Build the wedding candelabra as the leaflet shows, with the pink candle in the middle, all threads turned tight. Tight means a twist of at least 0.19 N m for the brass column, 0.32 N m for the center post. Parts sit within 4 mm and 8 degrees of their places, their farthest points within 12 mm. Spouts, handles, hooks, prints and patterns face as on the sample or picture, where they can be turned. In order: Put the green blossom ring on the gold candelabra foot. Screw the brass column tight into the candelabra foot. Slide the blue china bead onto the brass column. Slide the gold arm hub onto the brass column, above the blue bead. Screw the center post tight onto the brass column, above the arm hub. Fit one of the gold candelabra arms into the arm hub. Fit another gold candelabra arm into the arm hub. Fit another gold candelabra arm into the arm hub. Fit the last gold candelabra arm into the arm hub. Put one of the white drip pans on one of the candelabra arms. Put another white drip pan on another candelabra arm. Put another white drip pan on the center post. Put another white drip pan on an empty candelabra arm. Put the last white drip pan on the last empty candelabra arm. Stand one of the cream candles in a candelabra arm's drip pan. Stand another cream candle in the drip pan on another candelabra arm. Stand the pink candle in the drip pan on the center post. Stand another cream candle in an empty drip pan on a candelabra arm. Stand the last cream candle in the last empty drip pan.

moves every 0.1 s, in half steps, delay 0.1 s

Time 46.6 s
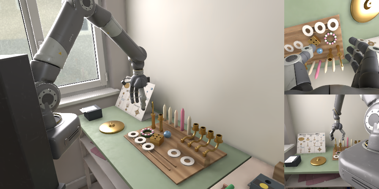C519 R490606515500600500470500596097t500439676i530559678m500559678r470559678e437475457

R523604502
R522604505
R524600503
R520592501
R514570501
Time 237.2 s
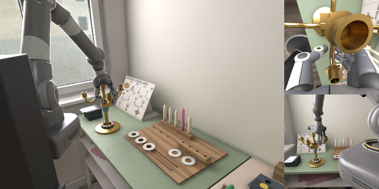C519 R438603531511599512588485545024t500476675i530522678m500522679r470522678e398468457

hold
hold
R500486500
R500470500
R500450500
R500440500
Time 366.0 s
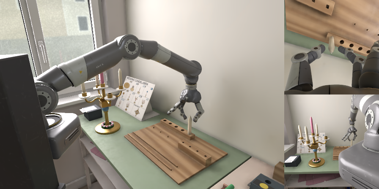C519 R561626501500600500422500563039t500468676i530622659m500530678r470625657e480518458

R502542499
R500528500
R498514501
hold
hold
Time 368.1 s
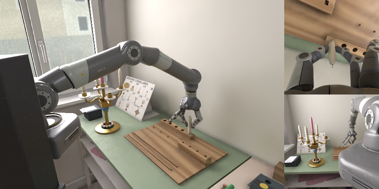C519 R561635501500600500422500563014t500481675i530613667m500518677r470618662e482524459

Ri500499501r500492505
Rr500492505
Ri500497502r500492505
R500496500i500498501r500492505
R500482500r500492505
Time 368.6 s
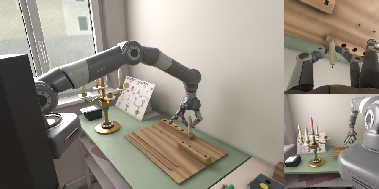C519 R561635501500600500422500563014t500481674i530609670m500519677r470606671e482524459

R498464501i500498501r500494503
R496452501i500496502
R489448502
R464442507500498500500i500496502r500498501
R435434511500496500500i500496502r500497501e451416505
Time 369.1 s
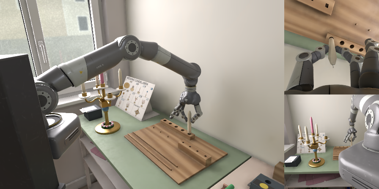C519 R560626501501600500422500563014t500481674i530604672m500519677r470597675e480518458

R415432512500494500500e440408504
R408438513501494502500i500496502e438412498
R407444514501494502500e437418494
R404444514500494503500
R402444515498492501500i500498501
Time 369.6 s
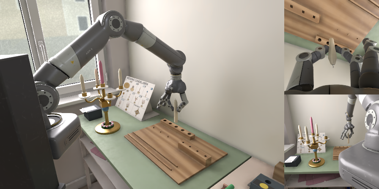C519 R538609504501600502419500559014t500481674i530598675m500519677r470594677e463493457

R404444514498492501500
R404446514500494503500
R404446514501494502500
R405444515501494502500
R405444515500494503500
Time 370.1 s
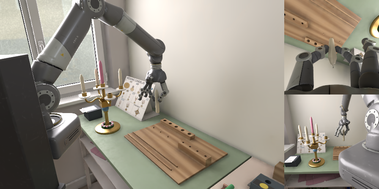C519 R512594508501600503415499553014t500481674i530597676m500519677r470594677e445476452

R407444514500492503500
R407446514500492503500
R404444514500494503500
R402444515501494502500
R405446515501494502500
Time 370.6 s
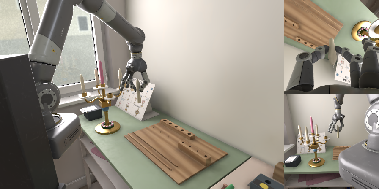C519 R485579512500600504412498547014t500481674i530597676m500519677r470594677e429464442

R407446514498494501500
R405446515498494501500
R405448515501494502500
R407456514501492502500
R414470513501494502500
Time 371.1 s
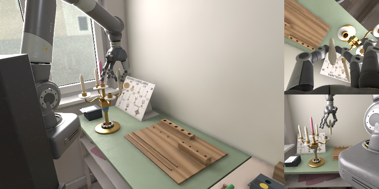C519 R459564516500600505409498542014t500481674i530597676m500519677r470594677e416458432

R443496510500496503500
R477518504
R496518501
hold
hold
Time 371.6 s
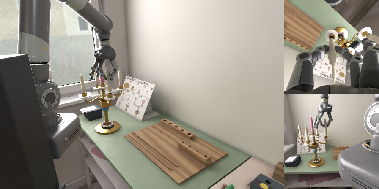C519 R446563518499600505408497539014t500481674i530597676m500519677r470594676e412457429

R500500500
hold
hold
R500508500498500501500
R497516500
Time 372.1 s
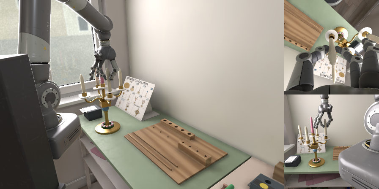C519 R446563518498600505408497539014t500481674i530597676m500519677r470594676e412457429

R498518501498500501500
R500514500
R502510499
R500508500
R500506500
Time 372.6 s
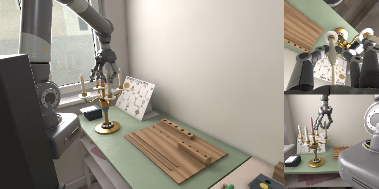C519 R446567518498600504408496539014t500481674i530597676m500519677r470594676e413458432

hold
hold
hold
R500510500
R500518500
R499526498
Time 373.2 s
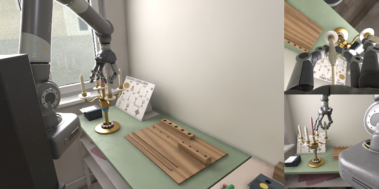C519 R446568518498600504408496539014t500482674i530597676m500519677r470594676e414458432

R500532500t500527487i500499500m500456474
R502534499
R502538499498500501500
R500538500i500499500m500456475
R500536500
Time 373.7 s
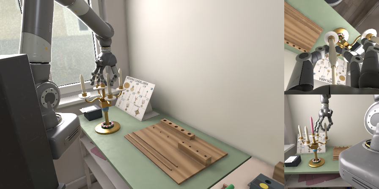C519 R446572518497600505408496539014t500482674i530596676m500519677r470594676e414459434

R500528500
hold
R502520499
hold
hold
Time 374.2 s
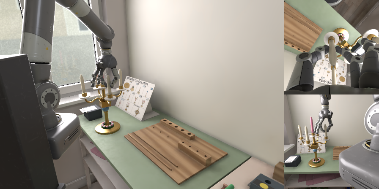C519 R446574518497600505408496539014t500482674i530595676m500519677r470594676e415459435

R499512498
R499504498t500521491m500466484
R502504499t500507497m500487496
Rt500499500m500501500
Rt500498500m500501500
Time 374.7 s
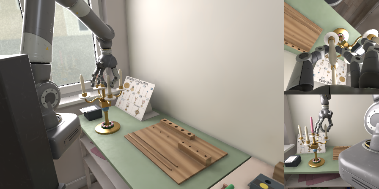C519 R446574518497600504408496539015t500481674i530595676m500520677r470594676e415459434

Rt500497500m500502500
Rt500496500m500502500
Rt500490501i500514493m500508500r500515492
Ri500520489m500509500r500520489
Rt500493501i500520488m500506500r500522486
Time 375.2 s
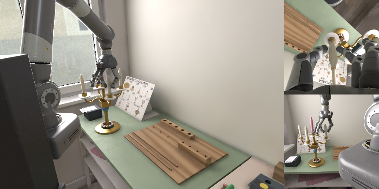C519 R446574518497600504408496539029t500474675i530602673m500527677r470602673e415459435

Rt500496501i500516489m500502501r500515489
Rt500497501i500511492r500511492
Ri500507494r500507495
hold
Rt500499500i500502498r500501499
